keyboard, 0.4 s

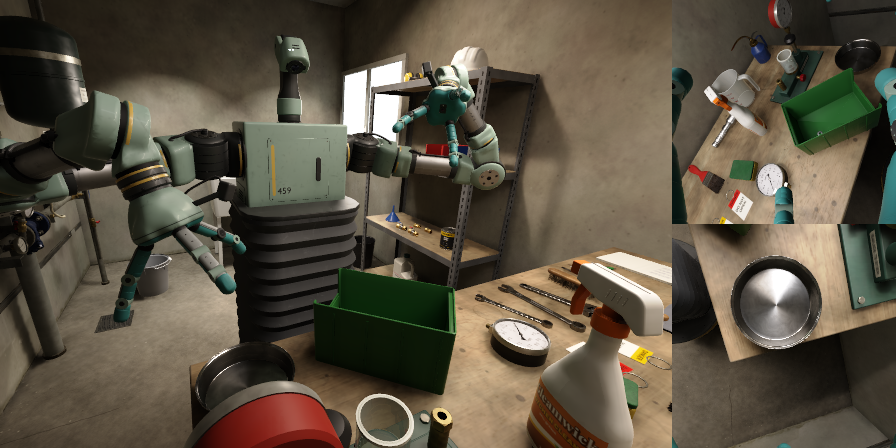R -184 229 392, 40 91 -7, -26 5 -96, 142, tips 0 -108 127, 96 55 129, -96 55 128. L 207 3 654, -33 48 -81, -93 -3 36, 142, tips 0 82 147, 71 -41 147, -71 -41 147. Camera 1317, 1 30 95, 100 -3 0

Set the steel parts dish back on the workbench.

R> a9 r16 w1 k1 l4
